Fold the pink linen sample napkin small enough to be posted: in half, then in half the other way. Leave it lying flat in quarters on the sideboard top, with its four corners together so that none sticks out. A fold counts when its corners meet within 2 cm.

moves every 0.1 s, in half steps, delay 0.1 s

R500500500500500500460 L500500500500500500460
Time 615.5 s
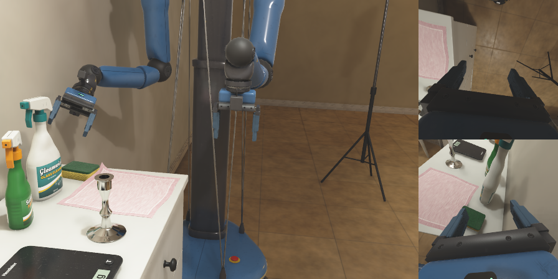C518 R397592552493552415409462484094e451565665 L520589531500600500599500488094e540556604

R510496502502490519460 L485496496498512501460
R525492507505472546460 L465492489494530501460
R534488509507460567500 L451490487492546501500
R536486508508454579500 L446488486489554500460
R538488507508450584460 L446488486487556501460
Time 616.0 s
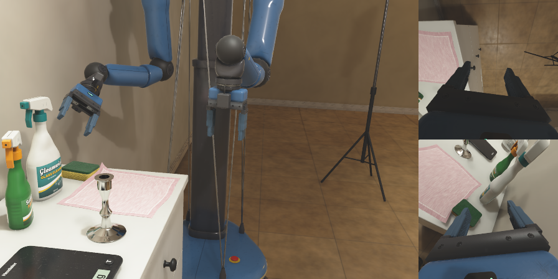C518 R403590554492552415436432464075e452564668 L512587528499600496593499463069e538555603

R536488508509448586460 L447488488488558498462
R534488509509448586471 L449488487488558497500
R536488508509448586500 L451488488488558497500
R534488509511448585500 L454488489488556497500
R534488509511448585500 L454486489487556495500
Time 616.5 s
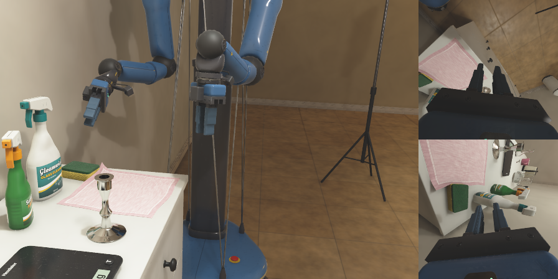C518 R413587556490553415526419447024e454562676 L498584525496599486559491420024e532553602

R534486509511448585500 L454486489486556493500
R533486510511448585500 L453486488486556493500
R533488510512448584500 L457488486485556491500
R534488509512448584500 L457486486484556489500
R534490509512446584500 L454486485484556489500
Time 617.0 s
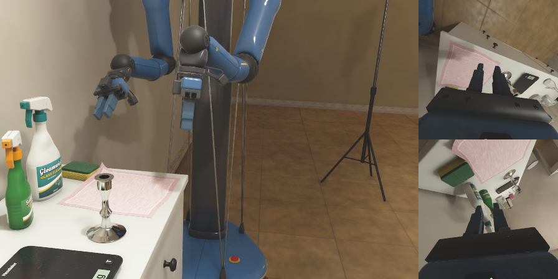C518 R422584558489554416593477473024e453561683 L485581522493597475509476403024e527551601

R534488509512446584500 L451486482484556487500
R533488510512448584500 L450486480485554485500
R533488512512448584500 L448484481485554485500
R534488509512446584500 L447486484483554486500
R534488509512446584500 L447486484482554484500
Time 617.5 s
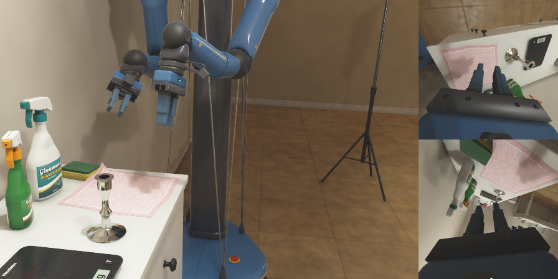C518 R432581561488554417581554523024e448559688 L471577517490594466456465417024e521548599

R533488510512446584500 L448488486483552481500
R533488510515446585500 L447486484483552481500
R534490509515448585500 L448488486483552481500
R534490509514448583500 L449488487480552480500
R532490508516446582500 L450488489480552478500
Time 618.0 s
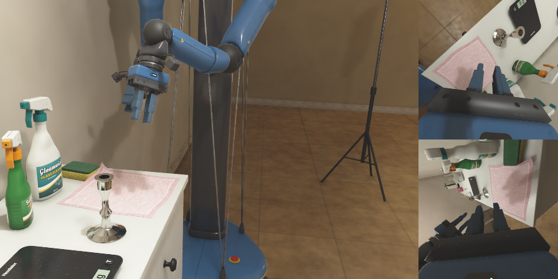C518 R441578564486554417499583555024e441558690 L457574512487589457417467456024e514543597

R529490507516446582500 L451488488482550477500
R529490507516446582500 L455490491481550476500
R528492505515446581500 L459492492481548476500
R523496503514450577500 L464496492483546475500
R517498499512454569500 L473498492483540477500
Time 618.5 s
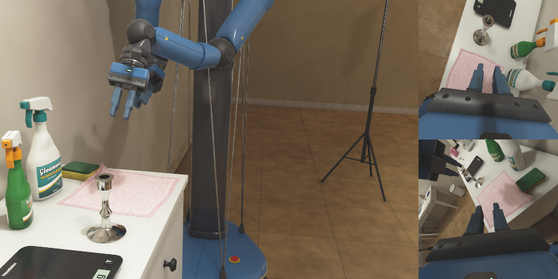C518 R449575566485555418419541543024e434559688 L444571509484584448401485505024e507539597

R512500497511462556500 L484500494486532482500
R507502495510472544500 L491504495490524487500
R503502497507482527500 L497504497494516492500
hold
hold
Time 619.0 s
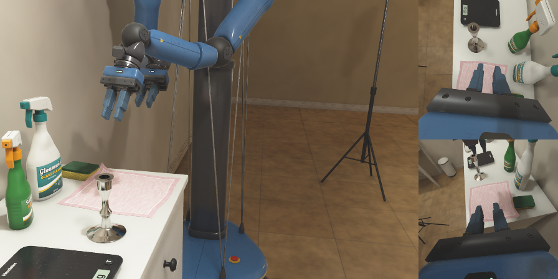C518 R451576565484556419402500519024e433560686 L440572508483581444404500530024e506538597

hold
R500500500498500501500 L501500502
R500508500e498508501 L501508502e501510502
R501520502e500522500 L500520500e500522500
R500532500e500534500 L500534500e500534500
R500544500e500540500 L500542500e501540502
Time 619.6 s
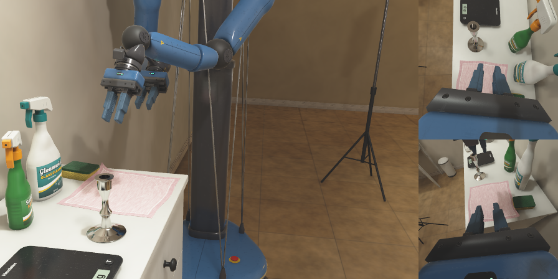C518 R451578565484555418402500519024e433562686 L441574508482581444404500529024e506541597

R500554500e500542500 L500552500e501544502
R500550500e500542500 L500550500e501544502
R500542500e500542500 L500542500e500542500
R500538500e502542499 L500538500e500542500
R501542502e500542500 L500540500e500542500
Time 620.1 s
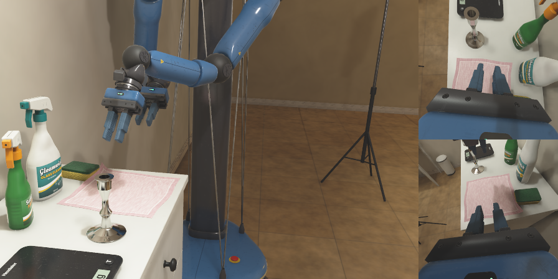C518 R451591565484555418402500519024e433573686 L441587508483581444404500529024e506552597

R500540500e500542500 L500540500e500542500
R500540500e502542499 L500542500e500542500
R500540500e501542497 L500540500e500542500
R501540502e500542500 L500540500e500542500
R500540500e500542500 L500540500e500542500
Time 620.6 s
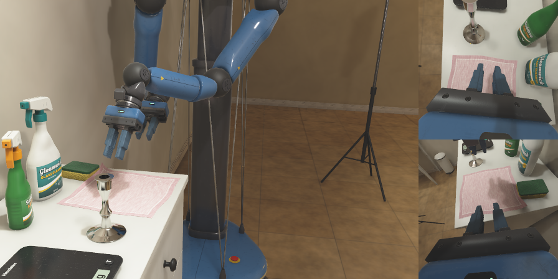C518 R451603565484555418402500519024e433585686 L441599508482581444404500529024e506564597

R500536500e501542497 L500536500e500540500
R500526500e502540495 L500524500e498536501
L500510500
hold
hold
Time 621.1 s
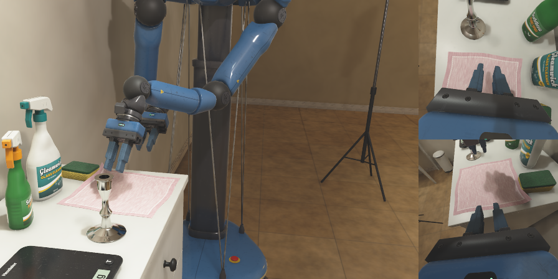C518 R451610565484555418402500519024e433595686 L441607508482581444404500529024e506574597

R501502502
hold
R499502498 L500502500
R497510482 L494514487
R492520462 L490530472499500498500
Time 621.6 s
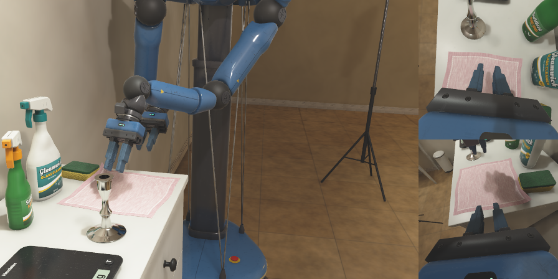C518 R451611565484555418402500519024e433594686 L441607508482581444404500529024e506573597

R490528446502498499500 L486542463
R487534440 L484548457498498501500
R489534450 L486548463
R493532464 L491544474
R496528480 L495534485
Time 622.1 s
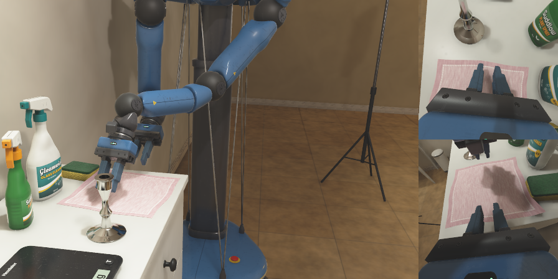C518 R448618551485556418402500519024e439598676 L437618498483581443404500528024e501563590

R499524492 L499526494
R499514498 L499516498
R500506500
hold
L501500502
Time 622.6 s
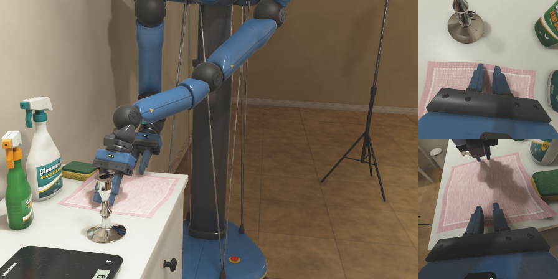C518 R447624548485556418402500519024e440598674 L436624496483580443404500528024e498557587

hold
hold
hold
R500500500 L500502500
R500502500 L500504500
L501506502
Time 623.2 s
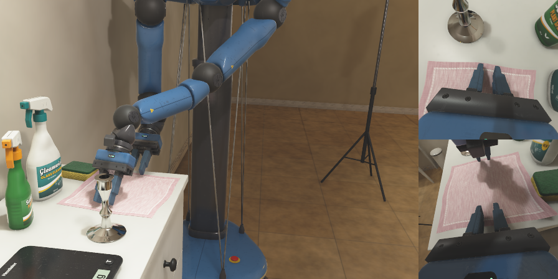C518 R448624548485556418402500518024e440598674 L436625496483580443404500528024e499557587

R500502500
R500502500 L501502502
R500502500 L500502500
R500502500 L500504500
R499502498 L500504500
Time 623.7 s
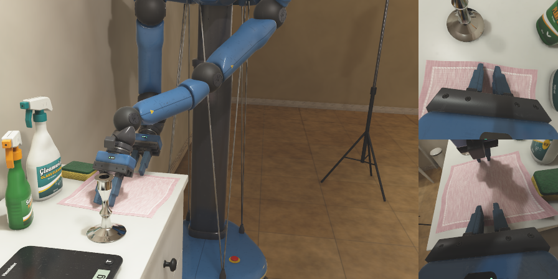C518 R447625548485556418402500518024e440598674 L436626496483580443404500529024e498557587

R500502500
L501502502
hold
hold
hold
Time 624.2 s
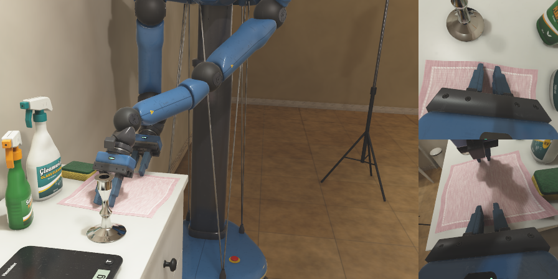C518 R448625548485556418402500518024e440598674 L436626496483580443404500528024e498557586

R499502498 L501504502
R499506498 L501506502
R499506498
R500508500
hold
hold
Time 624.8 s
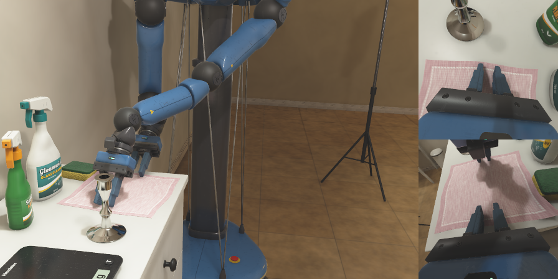C518 R447625548485555418402500519024e440598674 L436626497483580443404500529024e498557586

R500508500502500499490 L500508500502500499490
R500506500504500500490 L500508500504500498490
R499506498504500500490 L503508501504500498490
R499506498504500498490
R498506501502500499493
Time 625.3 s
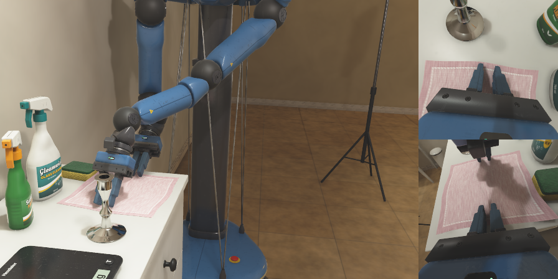C518 R448625548485556418402500518014e440598673 L436626497483581443404500529024e498555586

R498508501503500501494
hold
hold
L500508500502500499493
L500508500502500499493
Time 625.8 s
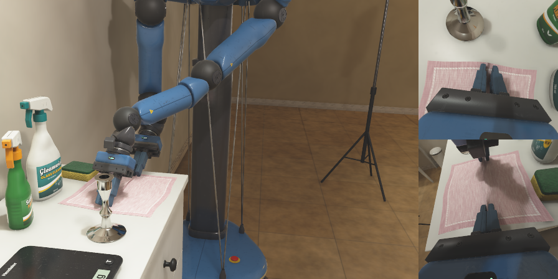C518 R448625548485556419402500518004e440598673 L436626497483581444404500529008e498555586

hold
L503508501502500499495
hold
hold
hold
hold
